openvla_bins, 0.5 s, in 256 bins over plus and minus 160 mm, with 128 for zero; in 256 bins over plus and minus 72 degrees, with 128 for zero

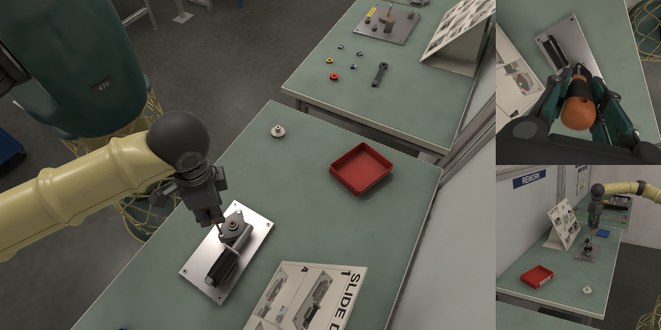R -79 95 585, 8 56 82, -20 -80 56, 30. Camera 746, -8 -56 -83

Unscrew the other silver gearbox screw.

127 127 128 135 180 205 48
